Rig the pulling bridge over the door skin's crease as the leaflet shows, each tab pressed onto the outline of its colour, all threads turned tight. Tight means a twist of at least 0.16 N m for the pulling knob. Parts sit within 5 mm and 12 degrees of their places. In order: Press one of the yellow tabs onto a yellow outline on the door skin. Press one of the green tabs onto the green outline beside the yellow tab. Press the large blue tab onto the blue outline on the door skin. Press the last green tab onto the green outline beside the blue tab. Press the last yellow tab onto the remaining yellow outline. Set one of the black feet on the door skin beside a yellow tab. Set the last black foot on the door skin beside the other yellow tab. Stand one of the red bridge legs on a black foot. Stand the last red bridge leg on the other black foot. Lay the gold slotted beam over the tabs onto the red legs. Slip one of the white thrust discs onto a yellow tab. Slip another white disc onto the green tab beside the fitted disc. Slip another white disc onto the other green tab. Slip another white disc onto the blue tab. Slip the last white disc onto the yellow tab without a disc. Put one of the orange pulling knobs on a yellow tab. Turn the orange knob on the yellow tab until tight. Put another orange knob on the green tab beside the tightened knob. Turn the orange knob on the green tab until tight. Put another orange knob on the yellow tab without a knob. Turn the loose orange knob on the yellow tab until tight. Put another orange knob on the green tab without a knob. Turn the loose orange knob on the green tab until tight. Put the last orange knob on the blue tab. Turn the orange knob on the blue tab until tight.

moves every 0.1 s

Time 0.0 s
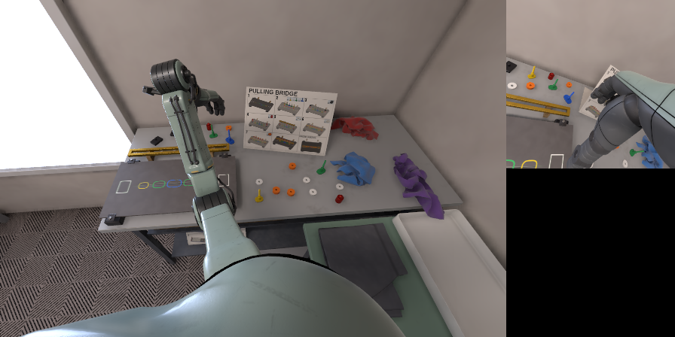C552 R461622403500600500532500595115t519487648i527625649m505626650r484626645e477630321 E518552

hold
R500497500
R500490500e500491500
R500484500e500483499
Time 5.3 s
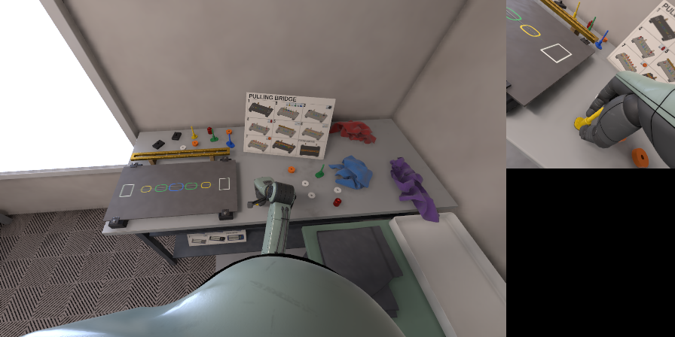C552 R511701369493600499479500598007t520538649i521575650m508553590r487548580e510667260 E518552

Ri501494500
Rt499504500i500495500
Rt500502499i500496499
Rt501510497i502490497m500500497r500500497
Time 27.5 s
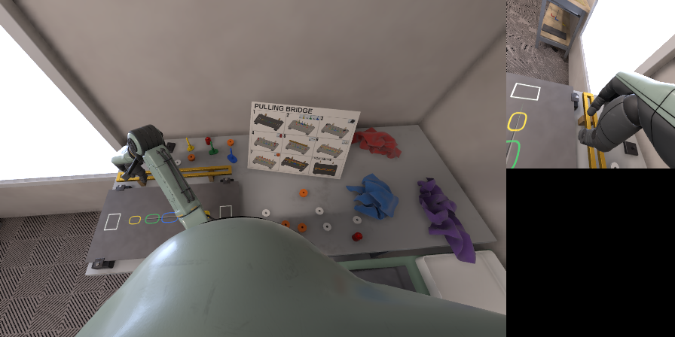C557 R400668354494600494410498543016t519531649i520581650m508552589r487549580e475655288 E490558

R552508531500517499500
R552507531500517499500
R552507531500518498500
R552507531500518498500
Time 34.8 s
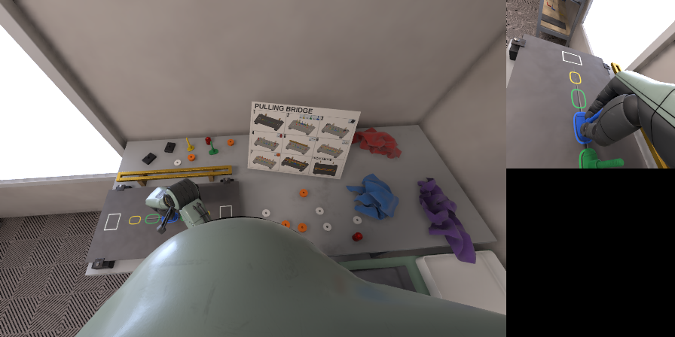C557 R423690323496600492412500548000t520542648i522568650m508554576r487552567e499666252 E490558

hold
R500498500t502509497i501491497
R500499500t500499500i500499500
Ri500501500
R501499500
Rt501500500i500501500
R500498500t500499500
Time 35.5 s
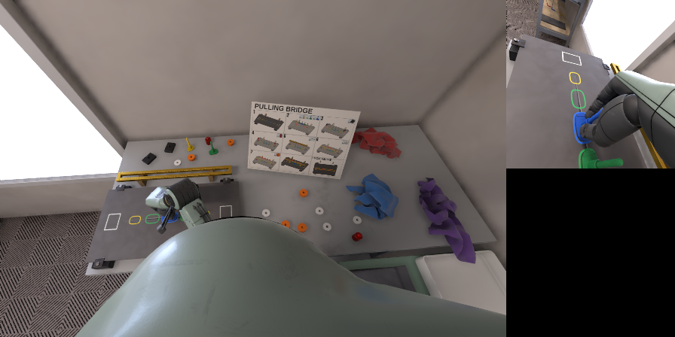C557 R423689324495600493412499548003t520540648i521571650m508554576r487552567e499666252 E490558

R500491500t500495500i499505500m500500501
R500481500t500492500i499509499m500500502r500498505
R500467500t500494500i499508499m500499509r500497508
R501456501t500501500i500501500m500499506r500498509
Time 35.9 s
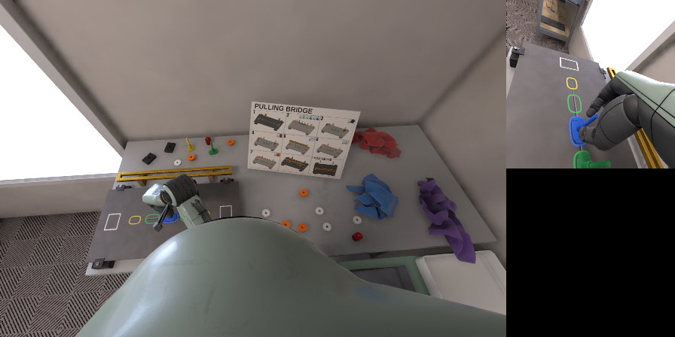C557 R423680324495600493412499548014t520533648i521578650m508553579r487549572e497666256 E490558

R502456504t500499500i500501500m499499509r500499507
R503461510500501499500i500502500m499500506
R508473522499503499500t500497500m500500506r500500503
R513485535499504500500
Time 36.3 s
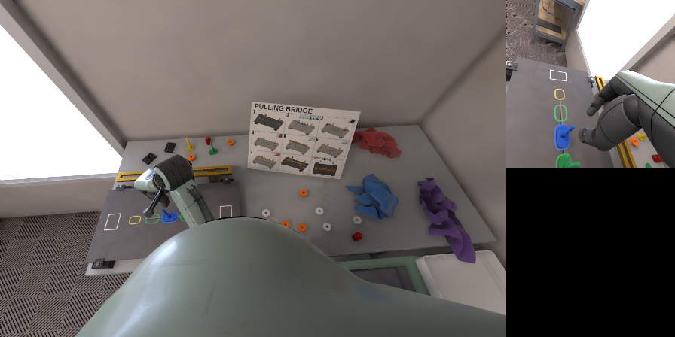C557 R425664329495600493413499550015t520532648i521580650m508552588r487549579e490664267 E490558

R517495547500505500500r500500501
R520502554500506499500
R521508556500506499500
R521510555501506500500
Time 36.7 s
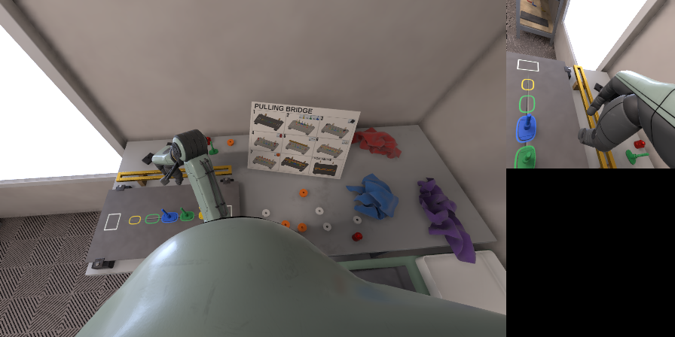C557 R434664351495600492418500557016t520532648i521581650m508552589r487549580e489661280 E490558

R521512555502507500500
R521513555502507499500
R521514555501507499500
R521514555502507500500
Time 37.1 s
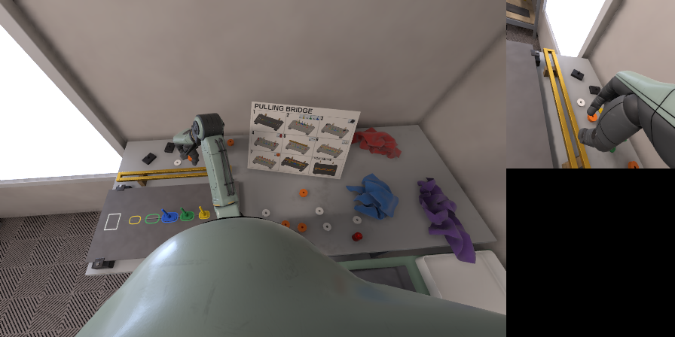C557 R443670376495600493424501565016t520532648i521581650m508552589r487549580e491656292 E490558

R520515555502507500500
R520515554502507500500
R519514549502506499500
R517513543502506499500
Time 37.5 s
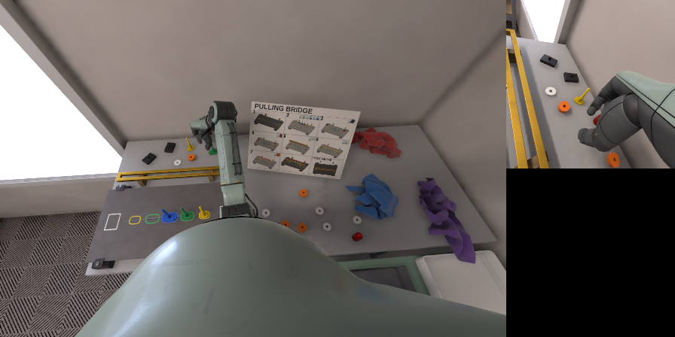C557 R453676399494600494430501572016t520532648i521581650m508552589r487549580e493649305 E490558

R512510531
R507506519502503500500
R503503509
hold
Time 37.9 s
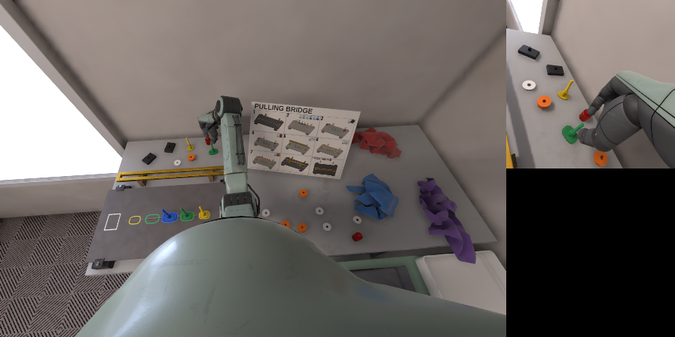C557 R457679409494600495434500575016t520532648i521581650m508552589r487549580e494646310 E490558

hold
hold
R499509500
R498518500t500501500
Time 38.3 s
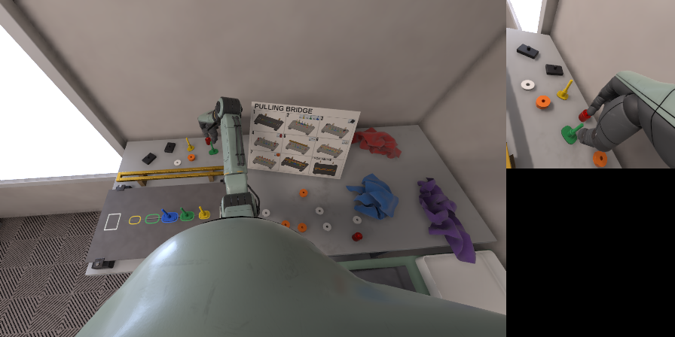C557 R456681410494600496434499575016t520532648i521581650m508552589r487549580e494646310 E490558

R498525499500499499500t499500500
R499528499t500504499i500497499m500500499r500500499
R500528500500500500500t500501500i499500500m499500500r500499500
R500526500t500504500i500497500r500499500
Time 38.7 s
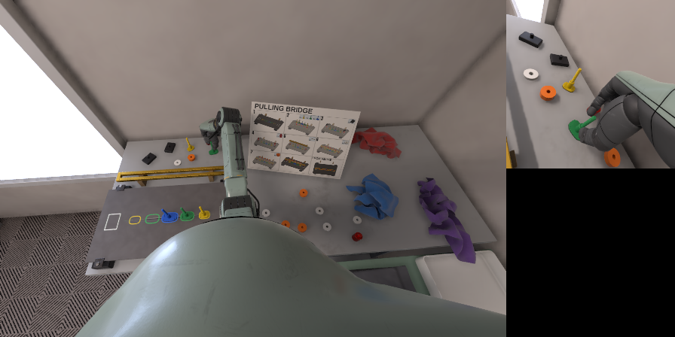C557 R456693409495600495433500574013t520534648i521580649m508552589r487548579e494647308 E490558

R500521500i500499501m500500501r500500501
R500515500t500503500i500497500
R500507500t500503500i500496500
Rt500503500i500496500
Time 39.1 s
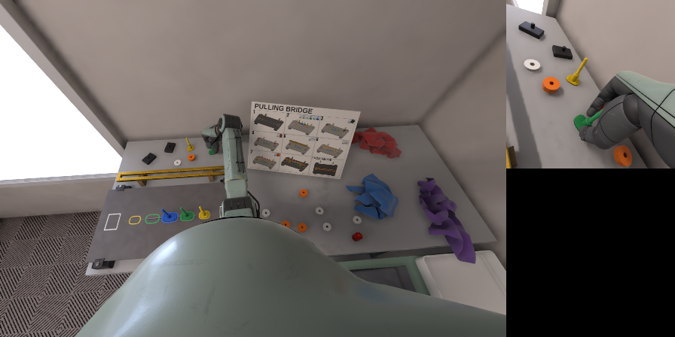C557 R456700409495600495433500575010t520536648i521578650m508552590r487548580e494648308 E490558

Rt500503500i501496500
Rt500503500i501496500
Rt500503500i501496500
Rt500503500i500496500
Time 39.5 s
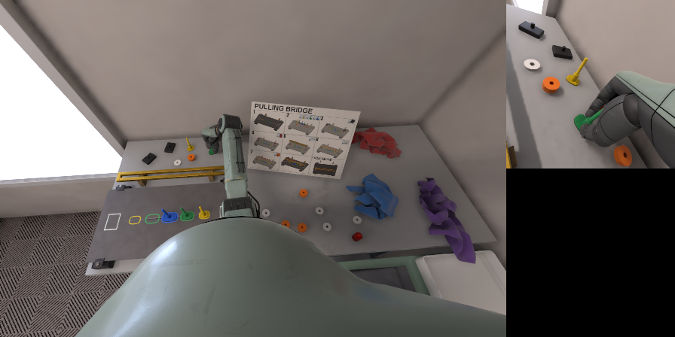C557 R456700409495600496433500575003t520540648i522572650m508552590r487548580e494648308 E490558

Rt500503500i500496500
Rt500502499i500497499r500500499
R500499500t501509497i502491497m500500497r500500497
R500494500t502516494i503485494m500499496r500500496
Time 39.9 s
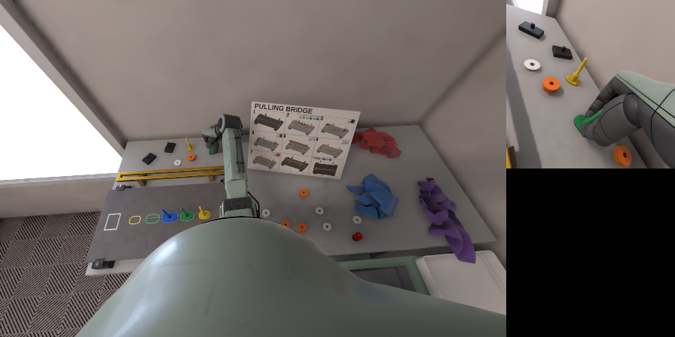C557 R456699409495600495433500575000t520542648i522570650m508552588r487548578e494648307 E490558

R500487500t502518494i503484494
R500478500i502483494m500500496r500500496
R499471498m500500496
R495467491500501500500i502484494m500500496r500500497
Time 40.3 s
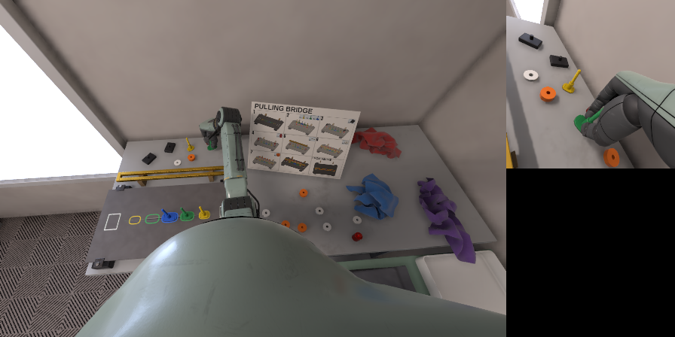C557 R456688409495600496434500575000t519543648i522569650m508552583r487548574e494648308 E490558

R489466482m500500496r500501497
R481470469499502500500
R474476458499503500500m500500496r500501497
R470482452499504500500
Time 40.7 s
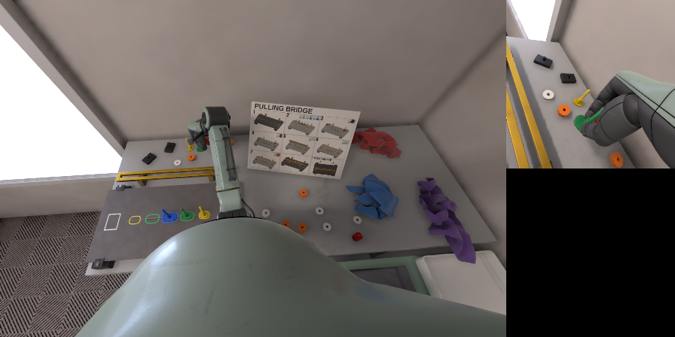C557 R446676394494600497437499578000t519543648i522569650m508552579r487550571e491652300 E490558

R469486450499504500500m500501497r500501497
R469490449499504500500
R469492448499504500500
R469493448498503500500m500501499r500501499
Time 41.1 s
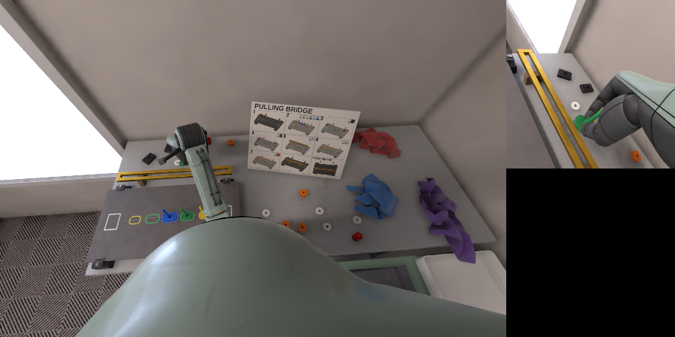C557 R433671371494600497442499582000t519543648i522569650m508553577r487550568e487659285 E490558

R469494448498503500500
R470496448499504500500
R470497447499504500500
R471499447499504500500
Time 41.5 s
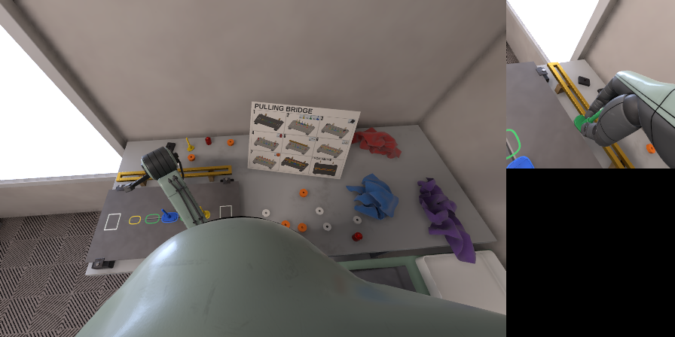C557 R419669348494600497448499585000t519543648i522569650m508554576r487551568e485662273 E490558

R473502447499504500500
R475506449499503500500
R479512453499503500500
R486520465499502500500
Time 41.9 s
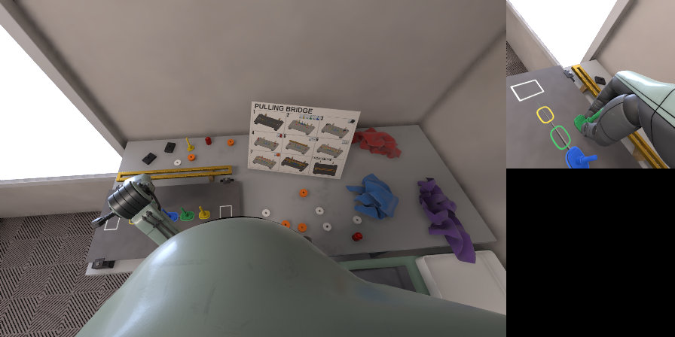C557 R409673326494600497453500588000t519543648i522569650m508554576r487551568e486665262 E490558

R492525478499501500500
R496524489
R499519497
R500510501
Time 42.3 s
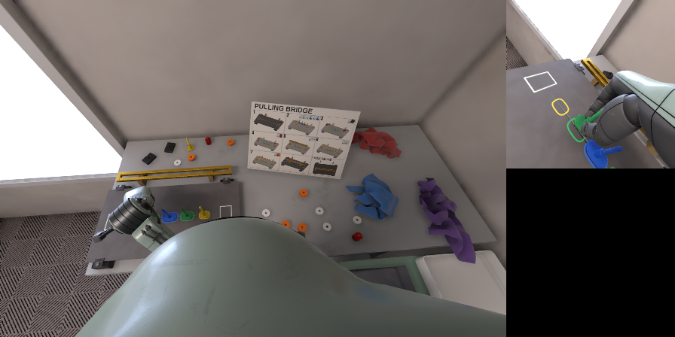C557 R407682322494600496453501588000t519543648i522569650m508554576r487551568e491666256 E490558

hold
R500500500
hold
R500501500500501501500
R500507500500505501500t504517495
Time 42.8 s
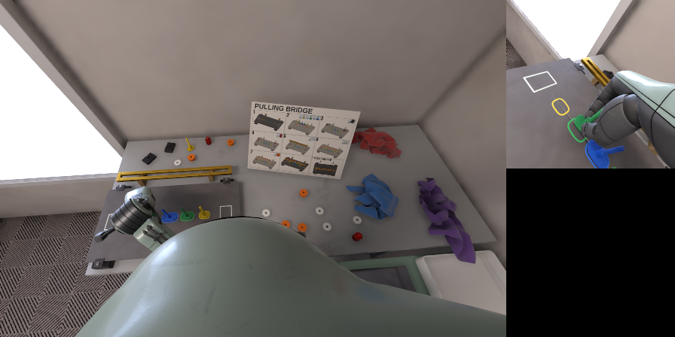C557 R407683322493600496455500589000t519543648i522569650m508554576r487551568e492666256 E490558

R501513499501508502500
R500514500
R500513500
R500510500
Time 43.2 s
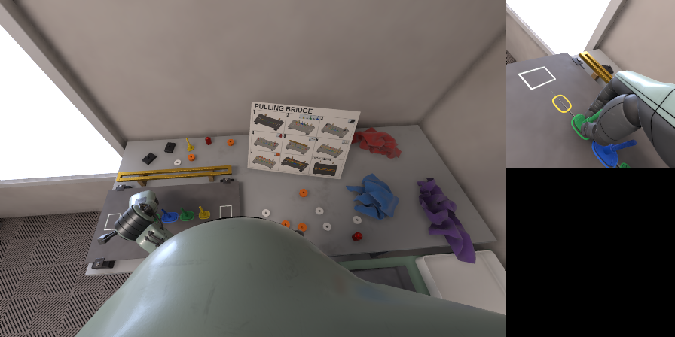C557 R407689322492600498460499592000t520543648i522570650m508554576r487551568e494666254 E490558

R500507500500501500500
R500504500
hold
R500500500
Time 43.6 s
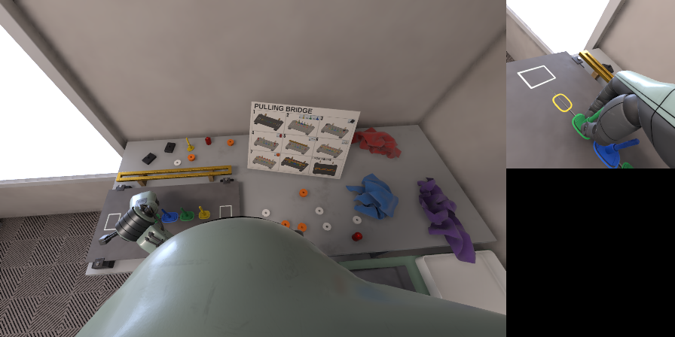C557 R407690322491600498461498592000t520543648i522570650m508554576r487551568e495666254 E490558

R500497500
hold
hold
R500499499t503513496i502488496
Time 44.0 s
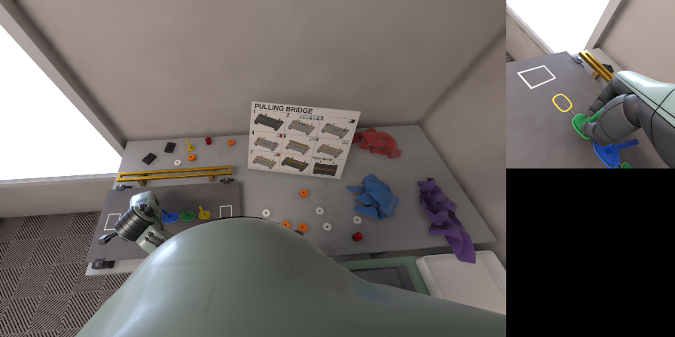C557 R407690322492600498461499592000t519543648i522570650m508554576r487551568e495666254 E490558

R500500500t501504499i501496499
Rt500499500i500500499
Ri500501500
Rt500499500
R500498500t500499500i499501500
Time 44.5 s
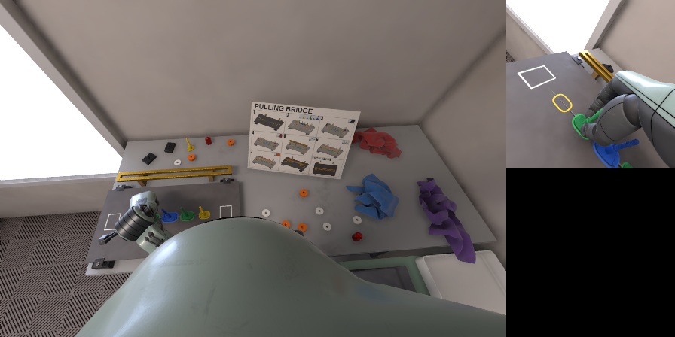C557 R407690322492600498461499592003t519541648i522572650m508554576r487551568e495666254 E490558

R501490500t500497500i499502500
R501480500t501493500i499507500m500499503r500499503
R500466500t500494500i499507500m500500505r500498507
R500455500t500499500i500502500m500499509r500497508
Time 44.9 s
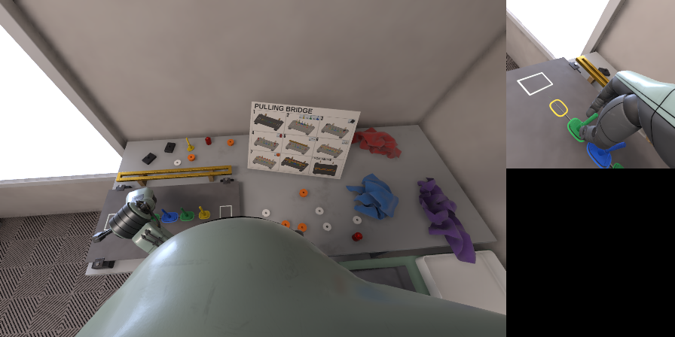C557 R407680322491600498461498592011t520535648i521577650m508553579r487550571e491666256 E490558

R501455505t500498500i500502500r500498508
R502462512499502499500t500497500i500502500m499501505
R505473526499506499500i499503500m499500503r500500503
R509484540500509499500m500500503
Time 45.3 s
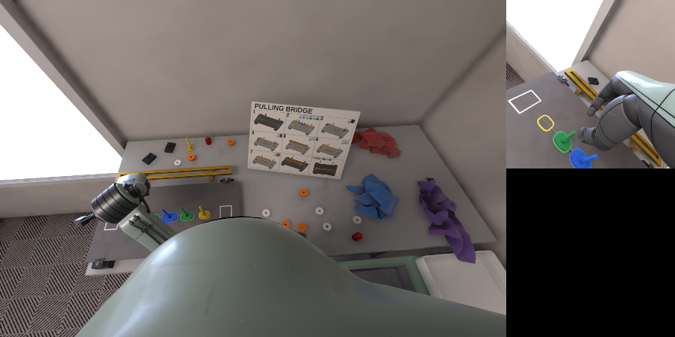C557 R409664328491600498465499594015t519533648i521580650m508553586r487548579e481663264 E490558

R512493551500511499500m500500502r500500501
R513500558500513500500m500500502
R513505560501514500500m500500502
R513507560501514499500
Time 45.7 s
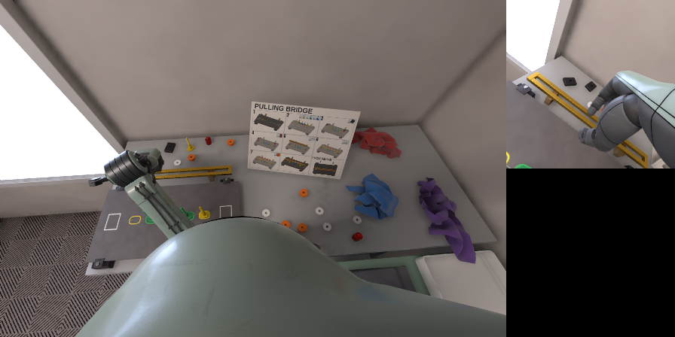C557 R414663353492600499483500599016t519532648i520581650m508553589r487548579e476659276 E490558

R513509560501514499500
R513511559501514500500
R513512558501513500500
R513513559502513500500
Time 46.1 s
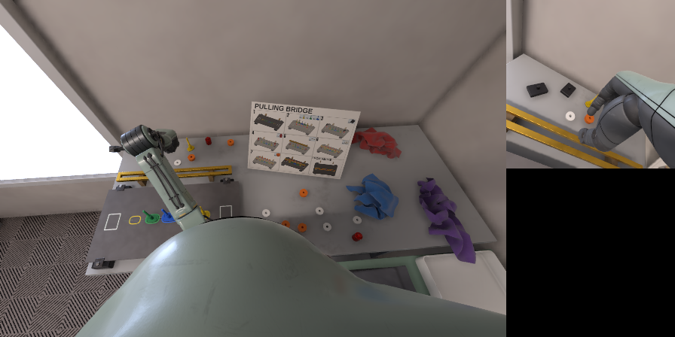C557 R420668379492600499504501600016t519532648i520581650m508553589r487548579e472654289 E490558

R513515559502514500500
R512517557501514500500
R511517551501512499500
R510517544502510499500
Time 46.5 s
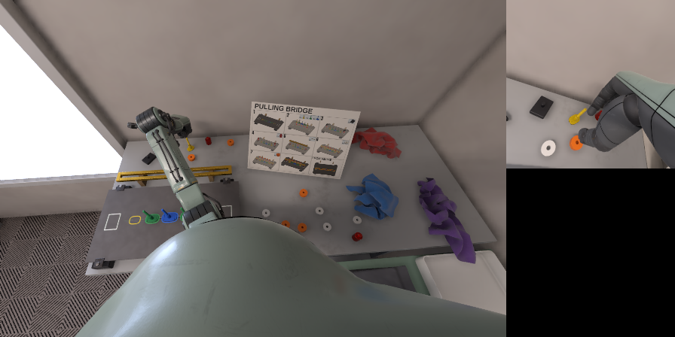C557 R426675404493600500524502597016t519532648i520581650m508553589r487548579e469645303 E490558

R506515531502508500500
R504511519501505500500
R501505508501502500500
hold
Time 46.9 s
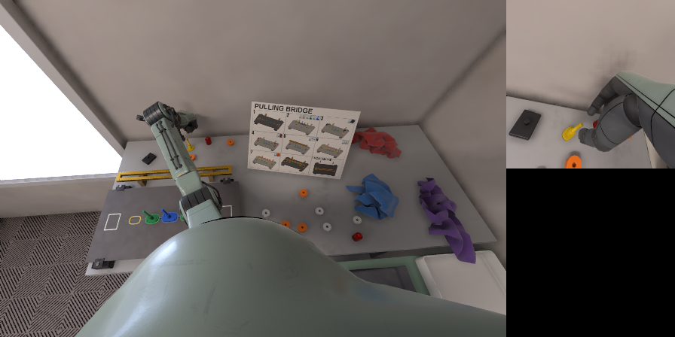C557 R428680414493600501532501595016t519532648i520581650m508553589r487548579e468639310 E490558

hold
R500501500
R500502501
R499509501
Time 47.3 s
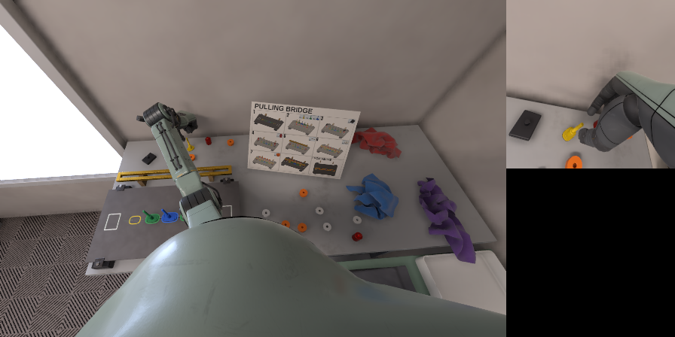C557 R428680414493600502532500595016t519532648i520581650m508553589r487548579e468640309 E490558

R499517501501500500500t500501500i500499500
R499524500
R499527500t501506499i501494499m500500498r500501498
R499528500t500502500i500498500m499500500r500501500
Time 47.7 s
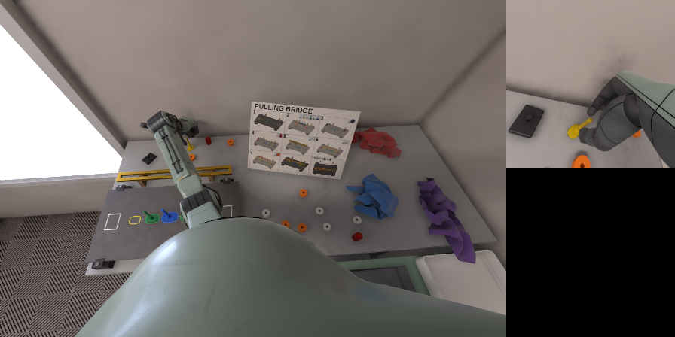C557 R428690415494600502532500595013t520534648i520579650m508553589r487548579e468641309 E490558

R500527500t500503500i500496500m500500501r500500501
R500521500t499502501
R500513500i501496500
R500506499t500504500i501496500
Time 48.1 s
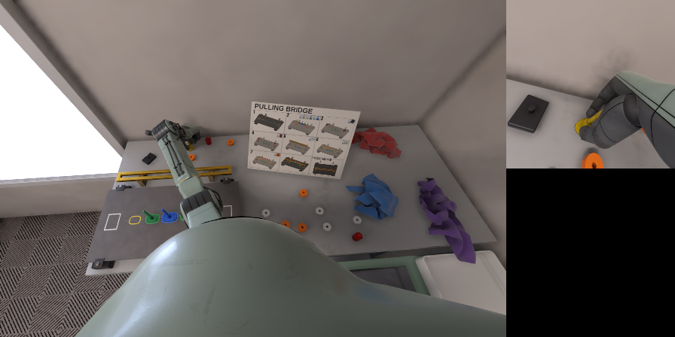C557 R427699415494600502532500595008t519537649i521576650m508553590r487548580e468641308 E490558

Rt500505500i500496500
R500500500t500505500i500496500
Rt500504500i500496500
Rt500501500i500499500
